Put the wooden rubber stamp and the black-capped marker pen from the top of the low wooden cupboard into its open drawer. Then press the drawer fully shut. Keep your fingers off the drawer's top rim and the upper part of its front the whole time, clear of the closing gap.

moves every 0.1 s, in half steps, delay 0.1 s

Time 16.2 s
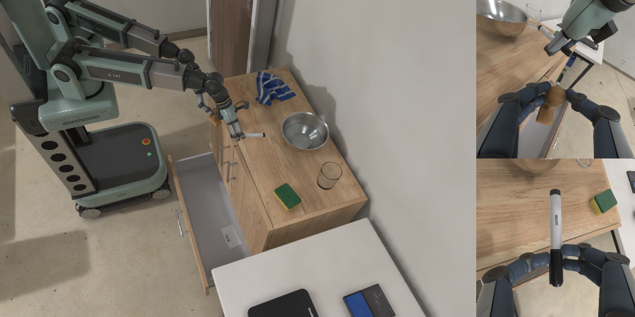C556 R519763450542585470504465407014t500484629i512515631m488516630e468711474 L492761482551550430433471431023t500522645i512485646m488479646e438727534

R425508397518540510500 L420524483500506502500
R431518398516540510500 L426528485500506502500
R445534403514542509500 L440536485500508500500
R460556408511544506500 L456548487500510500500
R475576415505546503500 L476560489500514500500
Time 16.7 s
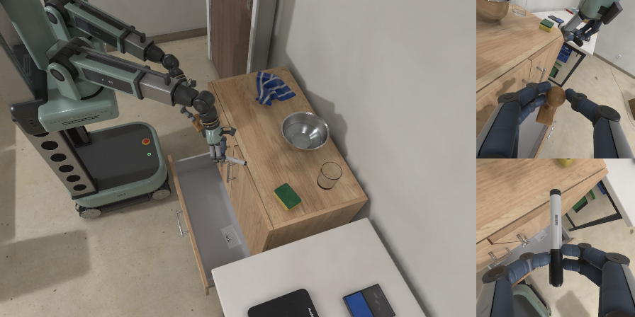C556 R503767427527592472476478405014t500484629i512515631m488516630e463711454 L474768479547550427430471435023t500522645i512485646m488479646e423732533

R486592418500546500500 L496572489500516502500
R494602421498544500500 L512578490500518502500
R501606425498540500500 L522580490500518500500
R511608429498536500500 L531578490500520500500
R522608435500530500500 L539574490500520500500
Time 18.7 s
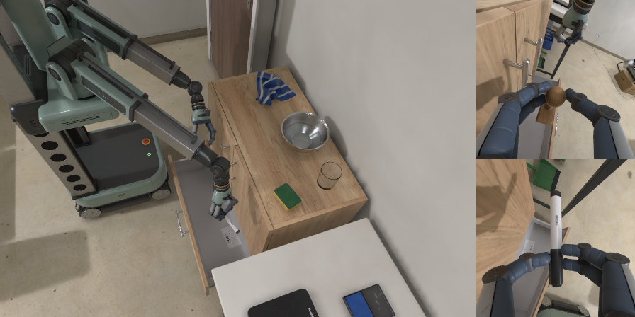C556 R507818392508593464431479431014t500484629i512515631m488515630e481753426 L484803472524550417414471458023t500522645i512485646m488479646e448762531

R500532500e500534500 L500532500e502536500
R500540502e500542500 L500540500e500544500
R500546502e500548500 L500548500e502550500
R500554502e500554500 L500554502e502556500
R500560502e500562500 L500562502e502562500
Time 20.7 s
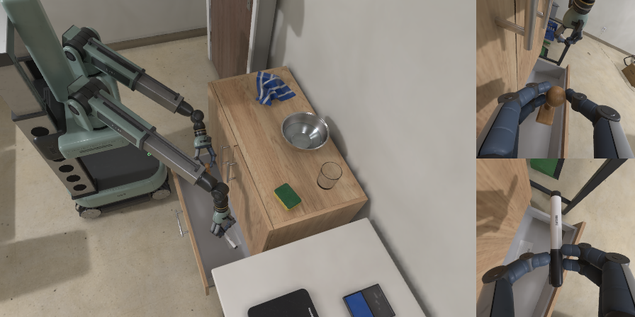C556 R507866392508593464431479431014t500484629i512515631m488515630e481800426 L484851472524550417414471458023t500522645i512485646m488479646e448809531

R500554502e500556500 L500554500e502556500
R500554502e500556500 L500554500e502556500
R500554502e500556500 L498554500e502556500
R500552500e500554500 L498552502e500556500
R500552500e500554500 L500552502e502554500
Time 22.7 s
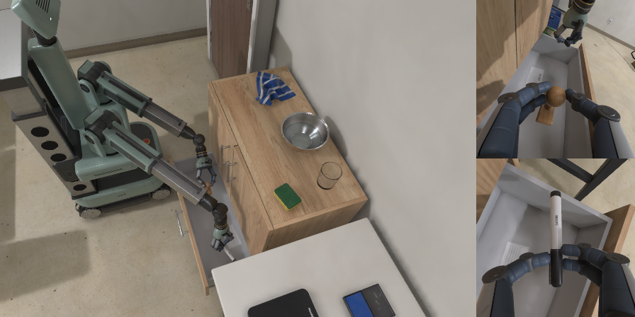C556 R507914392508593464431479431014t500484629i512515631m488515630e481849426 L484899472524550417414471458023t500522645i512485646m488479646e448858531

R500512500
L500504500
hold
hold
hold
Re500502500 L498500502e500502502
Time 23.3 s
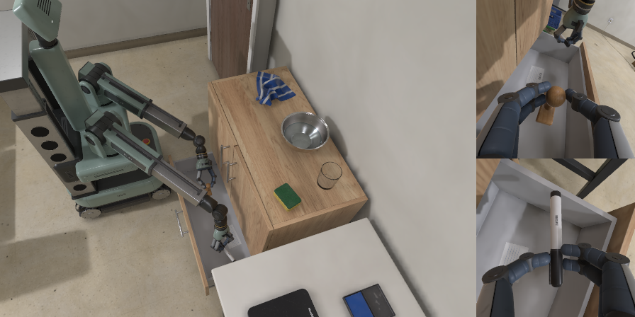C556 R507916392508593464431479431014t500484629i512515631m488515630e481852426 L484901472524550417414471458023t500522645i512485646m488479646e448860531

R500506502 L498506502
R500516502e500520500 L500518502e502520500
R500530500e500532500 L500530500e502532500
R500544500e500546498 L500546500e502548500
R500554500e500556498 L500554500e502556500
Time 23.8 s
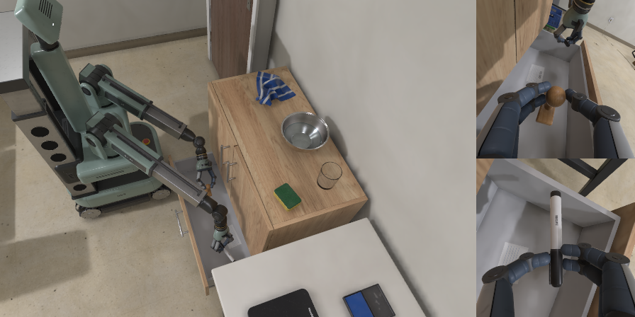C556 R507919392508593464431479431014t500484629i512515631m488515630e481855426 L484904472524550417414471458023t500522645i512485646m488479646e448864531

R500564500e500566500 L500566500e502566500
R500560500e500562500 L500560500e502562500
R500556500e500558500 L500556502e502558500
R500550502e500554500 L500550502e502554502
R500552502e500556500 L500554502e502556500
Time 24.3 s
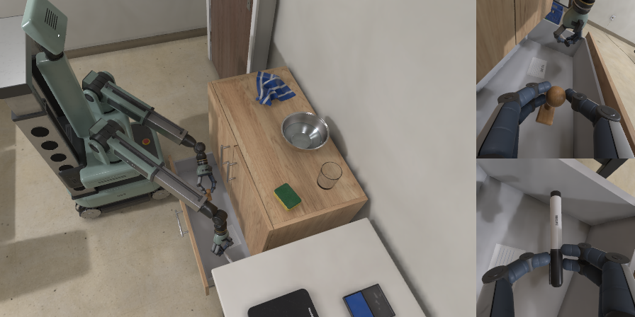C556 R507933392508593464431479431014t500484629i512515631m488515630e481868426 L484918472524550417414471458023t500522645i512485646m488479646e448877531

R500552502e500554500 L500552500e502556500
R500554500e500556500 L500554500e502556500
R500554500e500556498 L500554500e502556500
R500552500e500556500 L500554500e502556500
R498550500i500498500m500494496e500552500 L500552500e502554500
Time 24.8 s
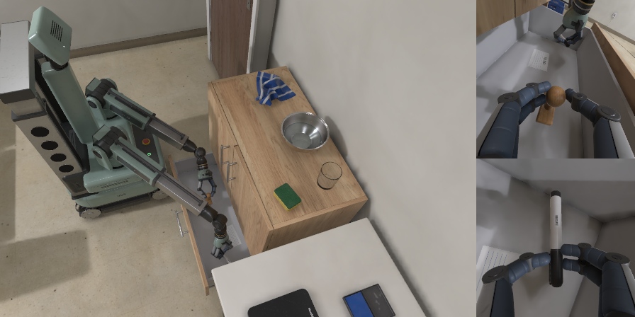C556 R507946392508593464431479431014t500484629i512515631m488515630e481881426 L484930472524550417414471458023t500522645i512485646m488479646e448890531

R498550500e500554500 L500552500e502554500
R500552500e500554500 L500552500e502554500
R500548500e502550500 L500548502e502550500
R500538500e500542500 L500538502e500542502
R500522500 L500524500
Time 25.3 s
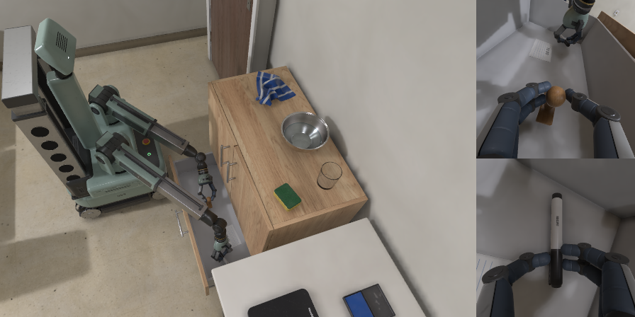C556 R507958392508593464431479431014t500484629i512515631m488515630e481893426 L484943472524550417414471458023t500522645i512485646m488479646e448902531

R500510500 L500510500
Li500503500
Li500504499
Ri500496499m500495498
Lt500492498m500506499
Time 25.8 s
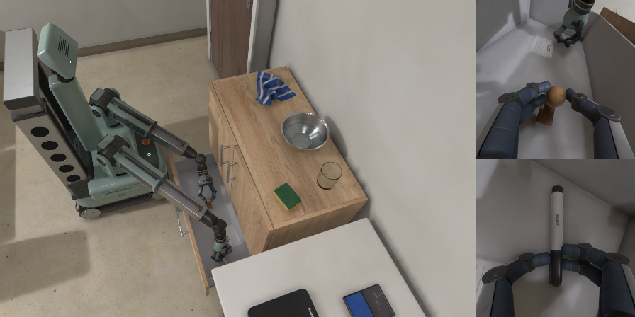C556 R507961392508593464431479431014t500484629i512516631m488515629e481896426 L484946472524550417414471458023t500522645i512485647m488479646e448905531

Lt500491497i500505498m500507498
Rt500503499i500497499m500496499 Lt500493498i500504499m500505499
Rt500501500i500499500m500499500 Lt500498500i500501500m500501500
Rt500499500i500501500m500501500 Lt500501500i500498500m500499500
Rt500496500i500504500m500503500 Lt500503500i500496500m500496500
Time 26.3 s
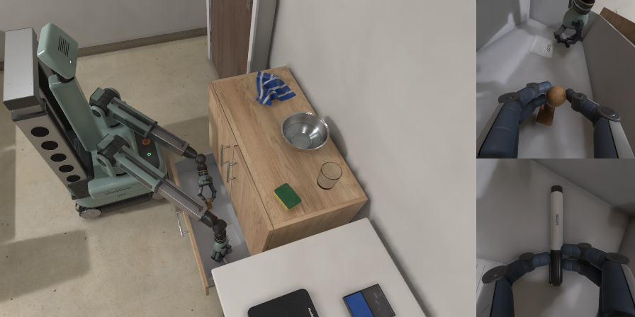C556 R507961392508593464431479431014t500484629i512515631m488516630e481896426 L484946472524550417414471458023t500522646i512485646m488479647e448905531

Rt500496500i500505500m500504500 Lt500505500i500493500m500494500
Lt500508499i500487500m500493500
Rt500497501m500501500 Lt500505500i500490500m500496500
Rt500497501 Lt500501500
R500496500t500491502i500506499m500505499 L500496500t500505500i500492500m500494500
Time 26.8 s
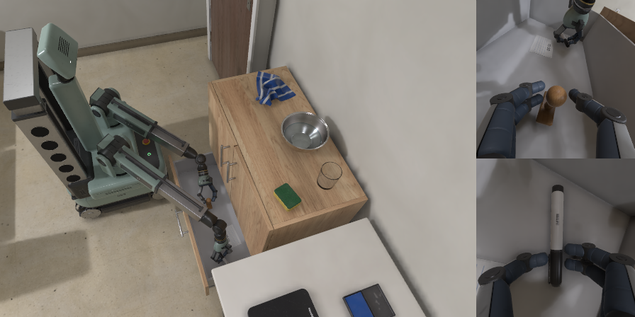C556 R507961392508593464431479431022t500481628i512520632m488520630e481897426 L484946472524550417414471458040t500530645i512474647m488472647e448905531

R500486500t500489502m500506500 L500482500t500507500i500491500m500492500
R500472500t500489502 L500464500i500493500
R498452500500498500500t500494500 L498434500
R496434497500494498500t500507500i500495500m500496501 L498408500
R491412494501486496500t500500499i500495500 L496386499
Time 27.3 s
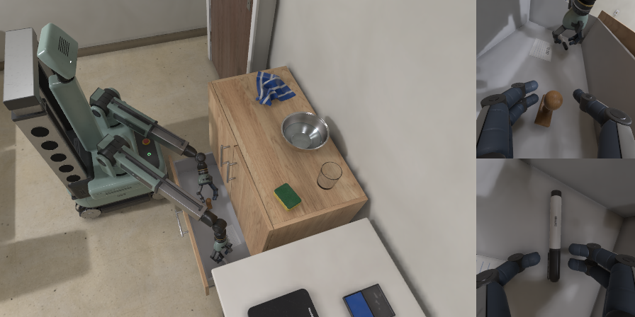C556 R507957392508593464431479431039t500469630i512526631m488525630e481893426 L484940472524550417414471458055t500536646i512465647m488465647e447901531

R489394492501480494500t500502499i500495500m500495500 L494372499
R484380489502472492500t500505500i500495500m500495500 L494366499
R480376488504466491500t500506500i500495500m500495500 L494364499
R477376485504462491500t500505500i500495500m500495500 L495364497
R473380484504460489500t500504500i500495500m500495500 L493366496
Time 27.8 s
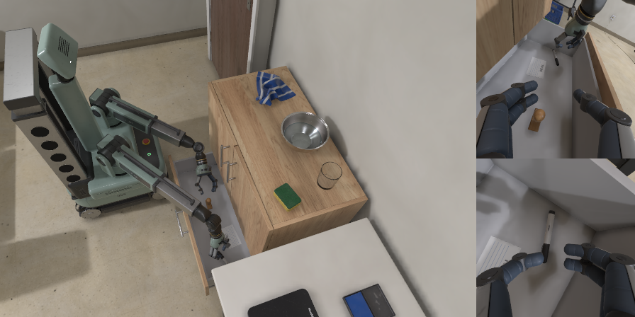C556 R504934390518593468443484420025t500476630i512519631m488518631e472873423 L483913472524550417414471457055t500537646i512464647m488465647e445877531

R461392480505458487500t500504500i500495500m500495500 L492376498
R447408479505458487500t500504500i500495500m500495500 L494390499
R432430476503460484500t500505500i500495500m500495500 L496416499
R415450474505460485500t500505500i500495500m500495500 L498442500
R397472473506460483500t500505500i500495500m500495500 L498468500
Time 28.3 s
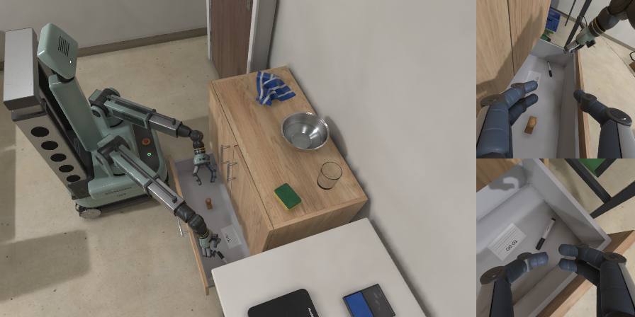C556 R495911386536591480470491405012t500482630i512511631m488511631e454855415 L482887471524551417414471457055t500537646i512464647m488465647e444856531

R388488471508460481500t500505500i500495500m500495500
R385502472508460481500t500505500i500495500m500496500
R392516471506462481500t500505500i500497500
R407534475506462481500t500505500
R425552478506460483500t500505500
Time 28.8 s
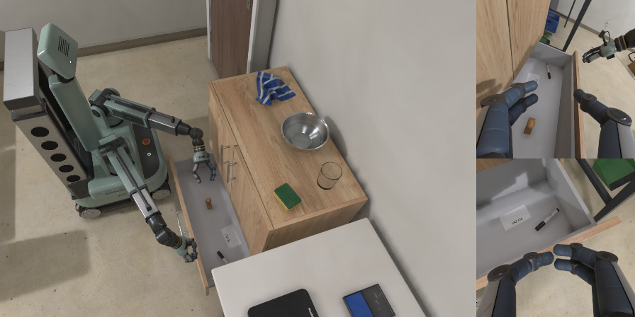C556 R471909380552585498499499400000t500490630i512505631m488505631e425856402 L481883471524550417414471458055t500537646i512464647m488465647e443853531

R450574484506460483500t500503498i500497499m500497499
R470592486506460483500t500508493i500492495m500492495
R488610489506460483500t500513489i500489492m500489492
R500618492505462485500t500509493i500493495m500493495
R509620494505466487500t500504497i500497498m500497498
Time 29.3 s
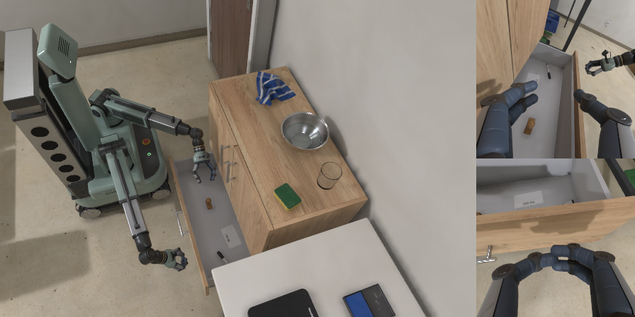C556 R460926377561577520530501404000t500495627i512501629m488501629e413875387 L481883471524550417414471458055t500537646i512464647m488465647e443853531

R513612495502470488500t500499500i500500501m500500501
R515596497502476490500t500497502i500502502m500502502
R515578499501484494500i500502501m500502501
R515556499501490496500
R510538500500494498500
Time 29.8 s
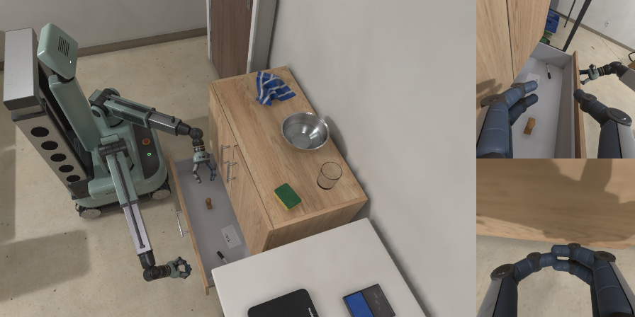C556 R463951376562570536550500413000t500493628i512503630m488503630e416899376 L481883471524550417414471457055t500537646i512464647m488465647e443853531

R506520501
R502506500t500501500i500499500m500499500
hold
hold
hold
hold
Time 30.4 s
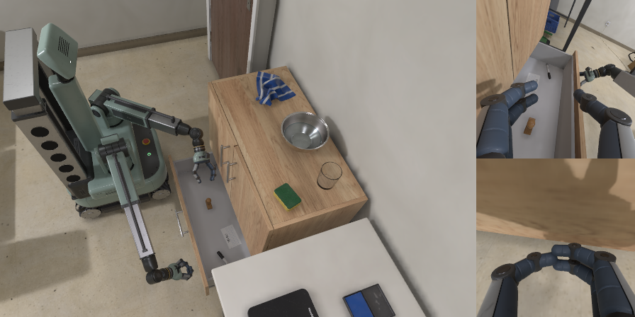C556 R464956376561569538552500415000t500494629i512503630m488503630e417904374 L481883471524550417414471458055t500537646i512464647m488465647e443853531

R502496500
R513496505
R527496510
R542498515500502498500
R553498519500504498500
R570498527501510494500
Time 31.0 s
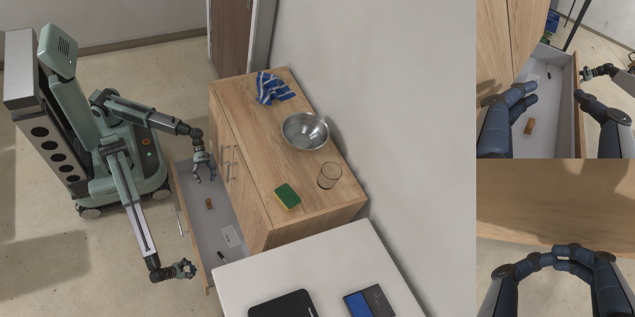C556 R470956378562569537552500414000t500494629i512503630m488503630e421904376 L481883471524550417414471458055t500537646i512464647m488465647e443853531

R585496532502514492500
R606496542502516490500
R615496544502518490500
R614496542502518490500 L500498502
R612494541504520491500i500502502
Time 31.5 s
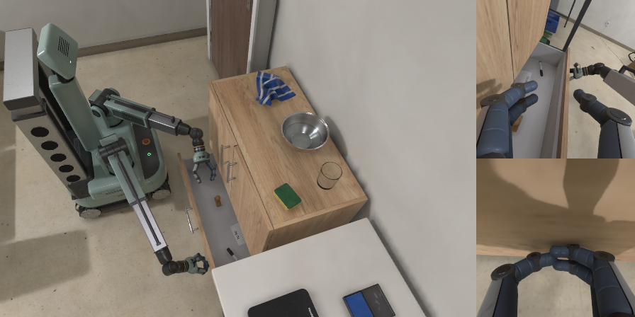C556 R488956384570565530540499409000t500493628i512500628m488503630e432907384 L481883471524550417414471457055t500537646i512464647m488465647e443853531

R612494541504520491500
R612494541504520491500t500499500i500503502 L500498500
R612494540502520490500
R610494539502520490500
R606494538502520490500
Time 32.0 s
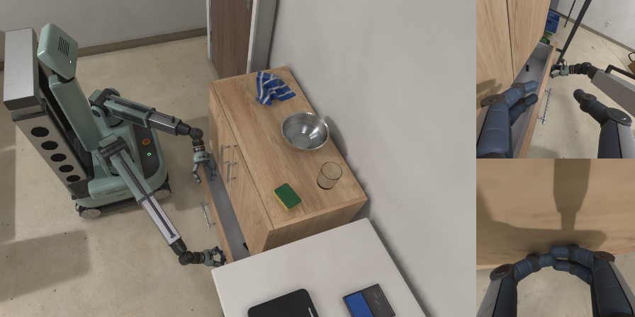C556 R512956392578558521526499403000t500493628i512500627m488502630e447910396 L481883471524550417414471457055t500537646i512464647m488465647e443853531

R603494538502518490500
R591494533502516492500
R578494528503512495500
R563494521
R552494517500504498500i500503503
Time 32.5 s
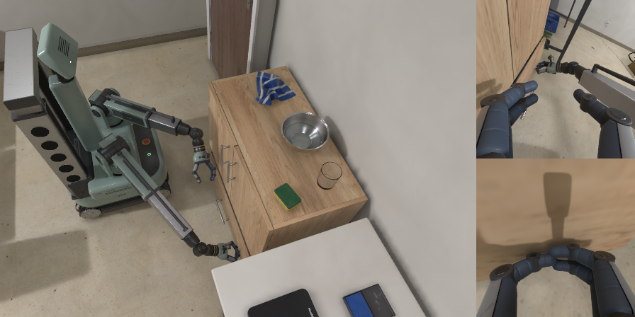C556 R530956399584553512514500401000t500493627i512500627m488502630e461913406 L481883471524550417414471458055t500537646i512464647m488465647e443853531

R538494512
R525496507
R513496505
Ri500504504
R511496504500500502500
hold
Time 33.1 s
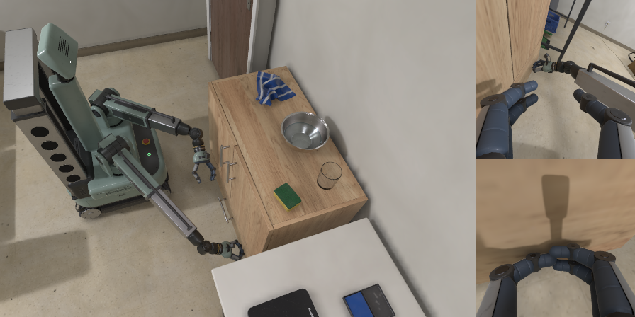C556 R535956400585552511513500401000t500493627i512501626m488502630e466913408 L481883471524550417414471458055t500537646i512464647m488465647e443853531

hold
R498492500
R483486494t500495502i500509504m500505500
R455478482t500487502i500517504m500514501
R426474472t500483502i500520502m500519501
